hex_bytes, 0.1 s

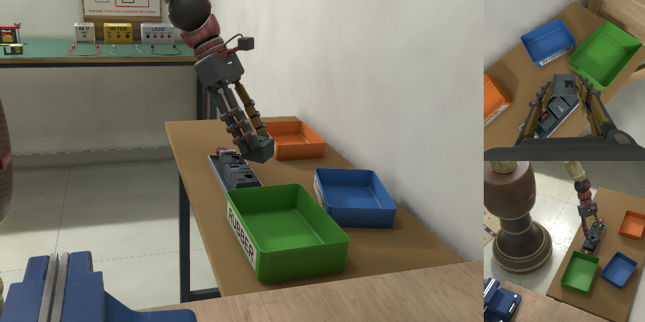R 38 320 870, 49 83 -25, -46 0 -89, 51. Camera 451, 2 40 92, 100 -4 0

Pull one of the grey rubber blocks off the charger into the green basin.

8628898408807F7747ADF
